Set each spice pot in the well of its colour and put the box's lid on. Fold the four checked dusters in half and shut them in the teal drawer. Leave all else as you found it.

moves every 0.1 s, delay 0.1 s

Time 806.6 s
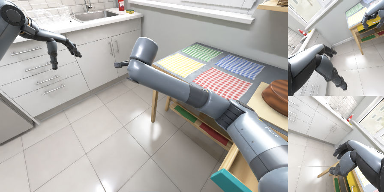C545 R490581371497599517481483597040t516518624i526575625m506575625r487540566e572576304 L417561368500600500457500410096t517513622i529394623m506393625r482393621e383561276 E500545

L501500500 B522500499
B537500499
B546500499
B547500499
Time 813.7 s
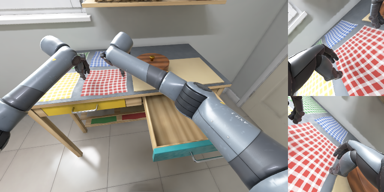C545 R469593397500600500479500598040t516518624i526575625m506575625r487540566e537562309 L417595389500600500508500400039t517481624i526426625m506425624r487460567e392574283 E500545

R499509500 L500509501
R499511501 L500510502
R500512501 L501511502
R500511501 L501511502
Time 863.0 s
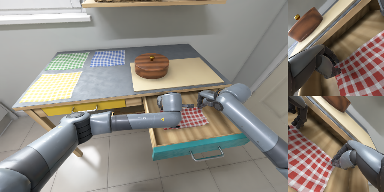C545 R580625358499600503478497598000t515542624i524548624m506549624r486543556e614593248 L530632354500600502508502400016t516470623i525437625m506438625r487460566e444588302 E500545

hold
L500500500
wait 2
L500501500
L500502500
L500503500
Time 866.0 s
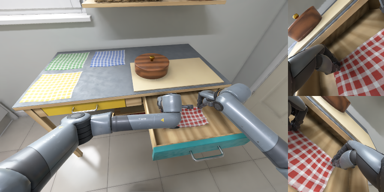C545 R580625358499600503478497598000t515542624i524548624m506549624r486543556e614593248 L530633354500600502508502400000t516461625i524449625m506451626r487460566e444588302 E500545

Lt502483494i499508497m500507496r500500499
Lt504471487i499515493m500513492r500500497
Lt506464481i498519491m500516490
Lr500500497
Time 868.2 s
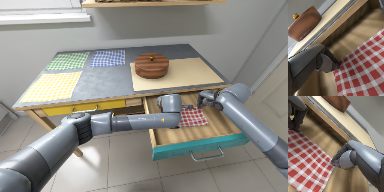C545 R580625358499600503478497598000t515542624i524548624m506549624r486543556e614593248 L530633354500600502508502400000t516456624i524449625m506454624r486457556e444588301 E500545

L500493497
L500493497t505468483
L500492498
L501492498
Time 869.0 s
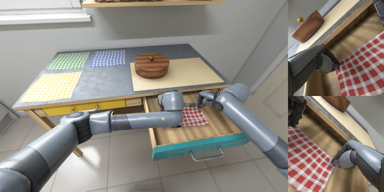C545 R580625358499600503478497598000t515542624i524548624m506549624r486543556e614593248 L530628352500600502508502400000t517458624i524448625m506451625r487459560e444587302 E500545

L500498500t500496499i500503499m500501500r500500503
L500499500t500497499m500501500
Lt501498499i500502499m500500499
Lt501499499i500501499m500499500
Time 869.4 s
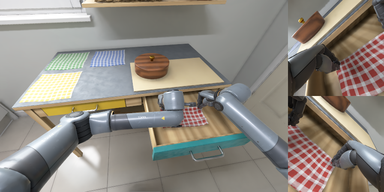C545 R580625358499600503478497598000t515542624i524548624m506549624r486543556e614593248 L530627352500600502508502400000t516458624i524447625m506450625r487459565e444587302 E500545

Li500501499r500500501
Lt501496499i500503499m500501500r500501500
Lr500500499
L500501500499500500500t500499499i500501500m500499500
L500501501t500507500i501493501m500491501r500500501
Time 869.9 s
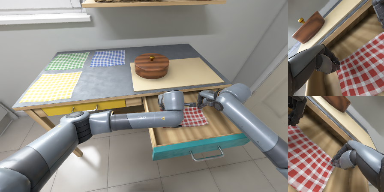C545 R580625358499600503478497598000t515542624i524548624m506549624r486543556e614593248 L530627352500600502508502400000t517458624i524447625m506450624r487460565e444587302 E500545

L501502502499500500500t500515500i501487501m500485501r500500502
L501502502498500500500t500516500i501486500m500485500r500500502
L501502502497500499500t500510500i501491499
L501503503497500499500
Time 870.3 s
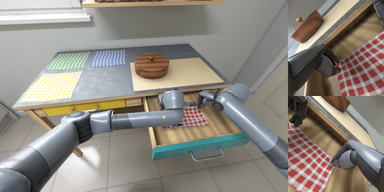C545 R580625358499600503478497598000t515542624i524548624m506549624r486543556e614593248 L530628352500600500508500400017t517470624i525436626m506437625r487460566e445587302 E500545

L500503503498500500500t500501500
L500503502498500500500
L500503502498500500500
L500504502
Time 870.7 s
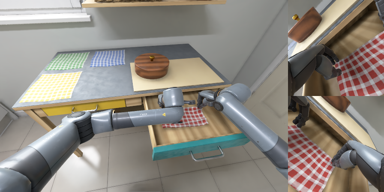C545 R580625358499600503478497598000t515542624i524548624m506549624r486543556e614593248 L531629353500600496508496400025t517474623i525433625m506433624r487460566e445587302 E500545

L500503502
L500504501
L500504501
L500503500
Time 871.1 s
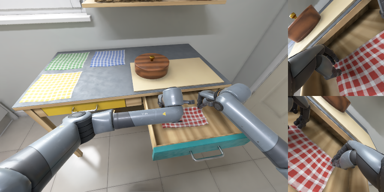C545 R580625358499600503478497598000t515542624i524548624m506549624r486543556e614593248 L531631354500600495508495400025t517474623i525433625m506433624r487460566e446587302 E500545

L500502500
L500502500
hold
hold
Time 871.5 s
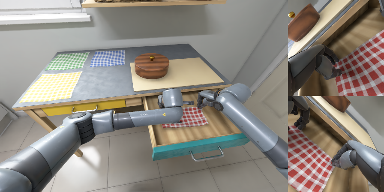C545 R580625358499600503478497598000t515542624i524548624m506549624r486543556e614593248 L531632354500600495508495400025t517474623i525433625m506433624r487460566e446588302 E500545

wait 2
L500502500
L500503500
L500503500
L500503500
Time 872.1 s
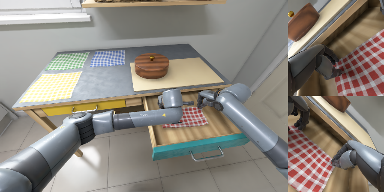C545 R580625358499600503478497598000t515542624i524548624m506549624r486543556e614593248 L531633354500600495508495400025t517474623i525433625m506433624r487460566e446588301 E500545

L500504499
L500504499
L500505499499500500500i500499500
hold
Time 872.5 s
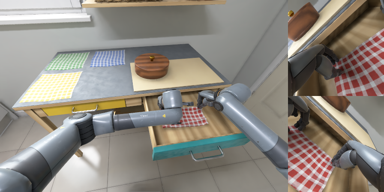C545 R580625358499600503478497598000t515542624i524548624m506549624r486543556e614593248 L531633354501600496508496400025t517474623i525433624m506433624r487460566e446588301 E500545

L500504499
Li500499501m500499501
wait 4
L499505499500500501500
L500505499501501501500i500498500m500498500
L500505499501501501500
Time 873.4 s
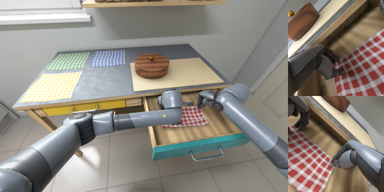C545 R580625358499600503478497598000t515542624i524548624m506549624r486543556e614593248 L531633354500600496508496400025t517474623i525433625m506433625r487460566e446588301 E500545

L500504499501500500500
L500504499500500500500m500499501
L499504500
hold
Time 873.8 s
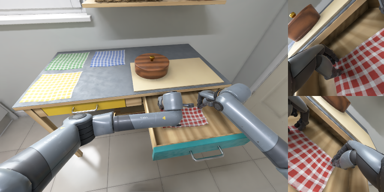C545 R580625358499600503478497598000t515542624i524548624m506549624r486543556e614593248 L531634354500600498507498400026t517474623i525432624m506432624r487460566e446589301 E500545

L500505500i500499501
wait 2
Lt501501501
hold
Lt500497500i500504500m500504500
L499505500500500501500t500494500i499506500m500505500
Lm500505500
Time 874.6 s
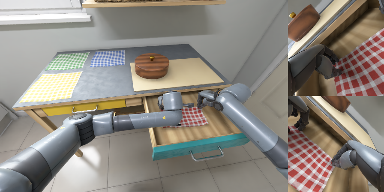C545 R580625358499600503478497598000t515542624i524548624m506549624r486543556e614593248 L531633354500600499507499400023t517473624i525434625m506434625r487460566e446589301 E500545

L500504499500500500500t500494500i499506500m500505500
Lt500494500i499506500m500505500
Lt501494500i499507500m500505500
Lt501493499i499507499m500505499
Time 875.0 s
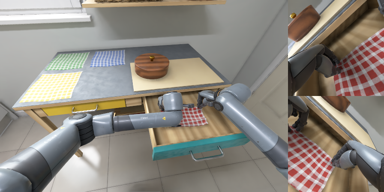C545 R580625358499600503478497598000t515542624i524548624m506549624r486543556e614593248 L531633354500600499507499400012t516468624i525440626m506440625r487460566e446589301 E500545

L499505500t501493499i499509499m500506500
Lt501494500i499508499m500505500
Lt500495500i500503499m500505500
Lt500495500i500501499m500506500
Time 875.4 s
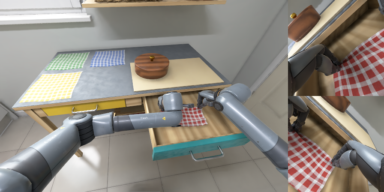C545 R580625358499600503478497598000t515542624i524548624m506549624r486543556e614593248 L531633354500600500507500400000t517462624i524446626m506446625r487460566e446589301 E500545

Lt500498500i500501499m500506500
L499505500t501494498i499506498m500502499
Lt502480493i499513495m500508495r500500498
L499505500t504469487i499518493m500513492r500500497
L499504500t505463482i498520490m500516490
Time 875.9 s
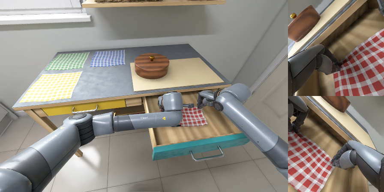C545 R580625358499600503478497598000t515542624i524548624m506549624r486543556e614593248 L531633354500600499507499400000t516462624i524449625m506449625r487459566e446589301 E500545

Li498520491r500500497
Lt507466483r500500497
hold
Lr500500497
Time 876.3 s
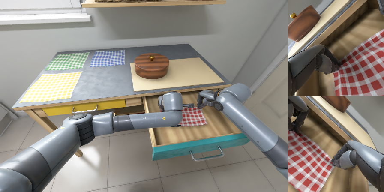C545 R580625358499600503478497598000t515542624i524548624m506549624r486543556e614593248 L531633354500600499507499400000t514458623i524450625m506449625r487459562e446589301 E500545

hold
Lr500499497
L500500500
Lr500499498
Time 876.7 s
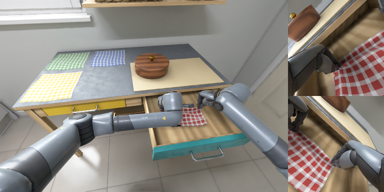C545 R580625358499600503478497598000t515542624i524548624m506549624r486543556e614593248 L531633354500600499507499400000t514457623i523454623m506450625r487459558e446589301 E500545

L500498500i499513493r500499499
L499495499t508471485m500514491r500499499
L499492498
L500491498
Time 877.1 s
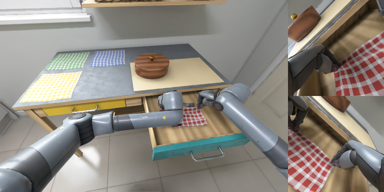C545 R580625358499600503478497598000t515542624i524548624m506549624r486543556e614593248 L531632354500600499508499400000t513455622i523455623m506449625r486458557e446588301 E500545

L501491499
L500491499
L500493499
L500495500
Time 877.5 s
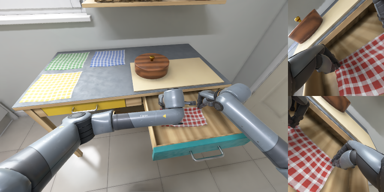C545 R580625358499600503478497598000t515542624i524548624m506549624r486543556e614593248 L531628353500600499507499400000t513455622i523455623m506449625r486457557e445588302 E500545

L500497500t504494498i500499500m500504498r500500501
L500498499r500501503
Lt504494498i500499500m500504498r500500499
L500500500
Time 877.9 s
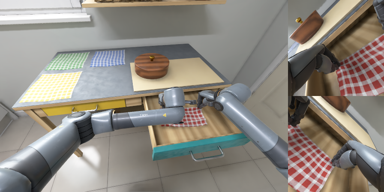C545 R580625358499600503478497598000t515542624i524548624m506549624r486543556e614593248 L531627353500600499507499400000t514456623i524451624m506448625r487458558e446587302 E500545

Lt503497499i500499500m500502499
Lt502501500i500497501m500501500r500500501
Lr500501504
Lt501500499m500501499r500501505
Lt501499499i500499500r500501504
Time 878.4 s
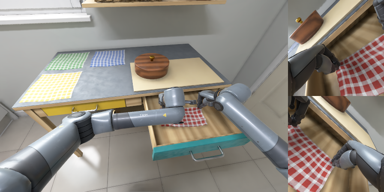C545 R580625358499600503478497598000t515542624i524548624m506549624r486543556e614593248 L531627353500600499507499400000t514457623i524449625m506448626r487458558e446587302 E500545

Lm500501499
Lt501500500i500499500m500499500
L500501499499500500500t500509501i501491501m500491501r500501502
L500502499498500500500t500522501i502480501m500479501r500501504
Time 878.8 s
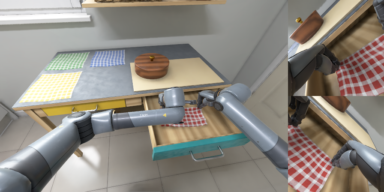C545 R580625358499600503478497598000t515542624i524548624m506549624r486543556e614593248 L531627353500600499507499400000t515457622i524447625m506448625r487459561e446587302 E500545

L500502499498500500500t500526500i502478500m500477500r500501505
L500503498498500500500t501519500m500483499
L500504498498500500500i501491499
L500506499498500499500
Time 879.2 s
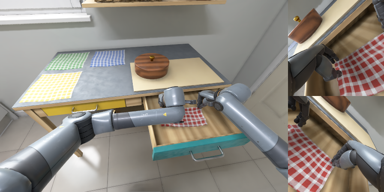C545 R580625358499600503478497598000t515542624i524548624m506549624r486543556e614593248 L531628352500600496507496400040t515481623i526426625m506425625r487460566e446588302 E500545

L501507499i500499500
L500507499499500500500
L500506499t501499501i500501500m500501500
L500506499
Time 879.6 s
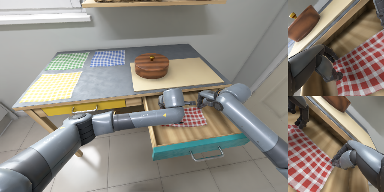C545 R580625358499600503478497598000t515542624i524548624m506549624r486543556e614593248 L531631352500600494507494400046t516485623i526422625m506422625r487460567e446589301 E500545

L501504500499500500500
L500502500t500499500
L500501500
hold
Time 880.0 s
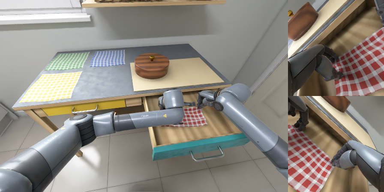C545 R580625358499600503478497598000t515542624i524548624m506549624r486543556e614593248 L531632352500600493507493401044t517484624i526423625m506423625r487460567e447589301 E500545

hold
hold
L500501500
L500502500
L500503500
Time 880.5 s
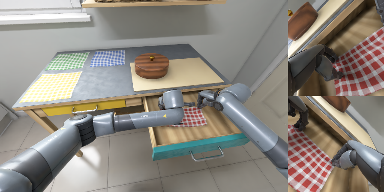C545 R580625358499600503478497598000t515542624i524548624m506549624r486543556e614593248 L531633352500600493507493401044t517483624i526423625m506423625r487460567e447589301 E500545

L500503499
L500504499
hold
L500503500
hold
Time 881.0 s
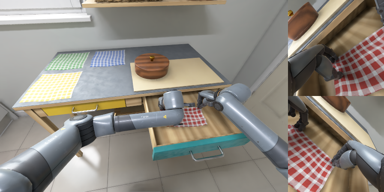C545 R580625358499600503478497598000t515542624i524548624m506549624r486543556e614593248 L531633352500600494507494400043t517483624i526424625m506423625r487460567e447589301 E500545

hold
Lt500495500i500505500m500504500
Lm500505500
Lt500495500i499505500m500505500
Lt500495500i499505500m500505500
Lt500495500i499505500m500505500
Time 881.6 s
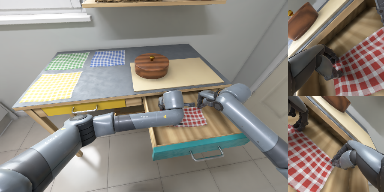C545 R580625358499600503478497598000t515542624i524548624m506549624r486543556e614593248 L531633352500600494507494400035t517479624i526427625m506428625r487460567e447589301 E500545

Lt500495500i499506500m500505500
Lt500495500i499505500m500505500
Lt500495500i499505500m500505500
Lt500495500i499506500m500505500
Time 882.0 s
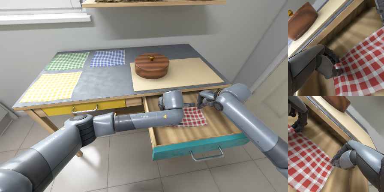C545 R580625358499600503478497598000t515542624i524548624m506549624r486543556e614593248 L531633352500600494507494400023t517473624i525433625m506434625r487460567e447589301 E500545

Lt500495500i499505500m500505500
L499503499t500495500i499506500m500505500
Lt500494500i499506500m500505500
Lt500494500i499506500m500505500
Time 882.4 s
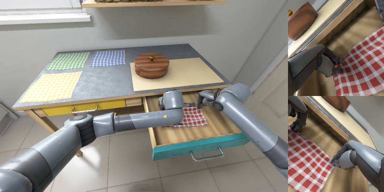C545 R580625358499600503478497598000t515542624i524548624m506549624r486543556e614593248 L531633352500600493507493400011t517467624i525440625m506440625r487460567e447589300 E500545

L500504499t500494500i499506500m500505500
Lt500494500i499506500m500505500
Lt500493499i499506499m500505500
Lt500492499i499506498m500506499
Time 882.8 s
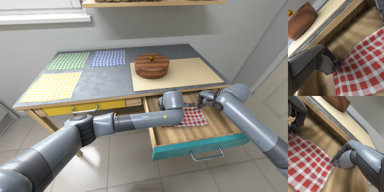C545 R580625358499600503478497598000t515542624i524548624m506549624r486543556e614593248 L531633352500600493507493400000t516462625i524446625m506445625r487460567e447590301 E500545

Lt501495499i500503499m500506499
Lt502485495i499508497m500505497r500500499
Lt504473489i499515494m500511493r500500497
Lt506462482i498520491m500516490
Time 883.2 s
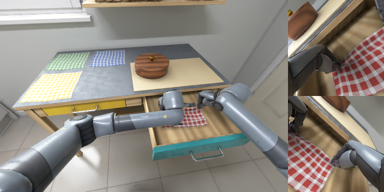C545 R580625358499600503478497598000t515542624i524548624m506549624r486543556e614593248 L531633352500600493507493400000t516462625i524448625m506448625r487460566e447590301 E500545

Lr500500497
Lt506463482r500500497
Lr500500497
Lr500500497
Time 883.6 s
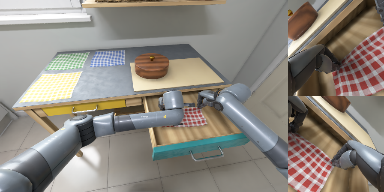C545 R580625358499600503478497598000t515542624i524548624m506549624r486543556e614593248 L531633352500600493507493400000t516460625i524448625m506449624r487460562e447590301 E500545

Lr500500497
hold
Lr500499498
Lr500499498
hold
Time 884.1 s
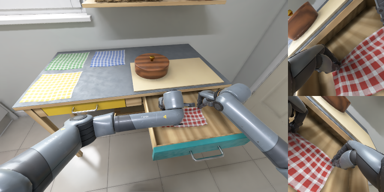C545 R580625358499600503478497598000t515542624i524548624m506549624r486543556e614593248 L531633352500600493507493400000t516460625i524448625m506449624r487459558e447590301 E500545

Lr500499499
hold
Lr500498499
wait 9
R501499498 L499501499501500500500
R501497496 L499497497502500500500
R501495494501500500500 L499492496503499501500
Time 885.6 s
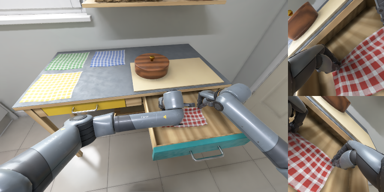C545 R580625358499600503478497598000t515542624i524548624m506549624r486543556e614593248 L531633351501600494507494400000t516460625i524448625m506449624r486457556e446590300 E500545

R501494493 L500488495503499501500
R502493492501500500500 L501487493504500500500
R502493492 L501487492504500500500
R501494492501500500500 L500488491503500501500
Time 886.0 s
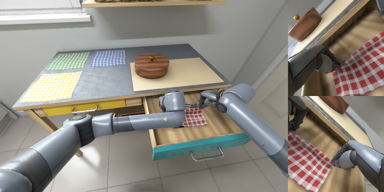C545 R581622355499600505478495597000t515542624i524548624m506549624r486543556e615592245 L531629349500600499508499400000t516460625i524448625m506449624r486457556e445589300 E500545

R502494492 L501488491503500501500
R502494492501501501500 L501488491504500500500
R502494493 L501490492503500500500
R501496494 L500493494502500500500
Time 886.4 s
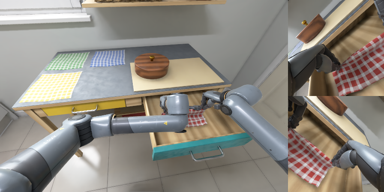C545 R582620351499600506479494598000t515542624i524548624m506549624r486543556e616592241 L532623346500600504508504400000t516460625i524448625m506449624r486457556e445589300 E500545

R501497496 L501494496
hold
hold
hold
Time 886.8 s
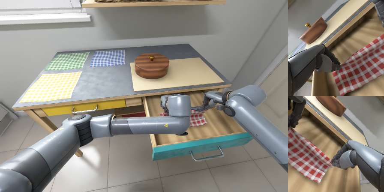C545 R582618349498600506479493598000t515542624i524548624m506549624r486543556e616591239 L532621344500600506508506401000t516460625i524448625m506449624r486457556e445589301 E500545

R500497496501500500500 L500498496501500500500
R501494492502500500500 L500495492502500501500
R501491489502500500500 L501494488502500501500e500498501
R501490487502500500500 L502493486502500500500
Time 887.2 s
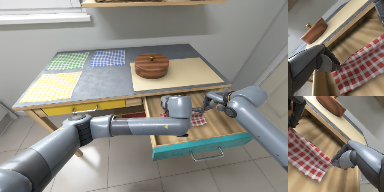C545 R582617348498600508479492597000t515542624i524548624m506549624r486543556e617591237 L532620342499600508508508401000t516460625i524448625m506449624r486457556e445589300 E500545

R502490485503500501500 L501492485503500500500
R502489484503500501500 L502491484503500500500
R502490484503500501500 L502493482503500501500
R502492483 L502495482503500501500
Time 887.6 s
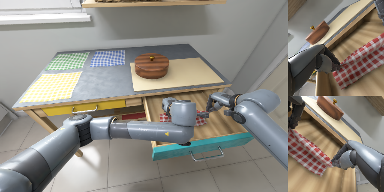C545 R583613342497599512479488597000t515542624i524548624m506549624r486543556e617590229 L533617336499599512508512401000t516460625i524448625m506449624r486457556e446589300 E500545

R502494482502500500500 L502496482502500500500
R502496482503500500500 L502497482502500500500
R502497481503500501500 L502499482502500501500e504501500
R503498481502500501500 L502500482503500501500e504501500
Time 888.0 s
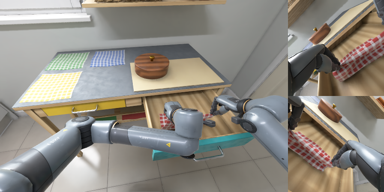C545 R584610334497599516479484596000t515542624i524548624m506549624r486543556e615591220 L533615328499599516508516402000t516460625i524448625m506449624r486457556e447591299 E500545

R504499482502500500500e497493476 L502500483e504502498
R506499484502501500500e516453473 L502500485502500500500
R509498487502502499500e530412478 L501501488
R501500491501500500500e526403494 L501501492501500500500
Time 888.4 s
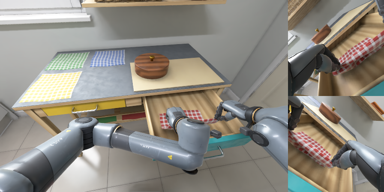C545 R586609326496598520480480596000t515542624i524548624m506549624r486543556e616583208 L534615321498598519508519402000t516460625i524448625m506449624r486457556e449591299 E500545

R493501496500498502500m500487492e513438504 L500500496
Rt506532484
hold
R500500500t501499500i500502500m500505501r500500502
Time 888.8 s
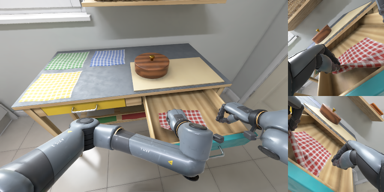C545 R585608324495598520479479596000t515543623i524549624m506546624r486543556e623555207 L534614319498598520508520402000t516460625i524448625m506449624r486457556e450592299 E500545

Rr500499505
R500500500t501500500i500501500r500498507
Rt502512496i500494498m500496498r500499502
Rt502513496r500500497
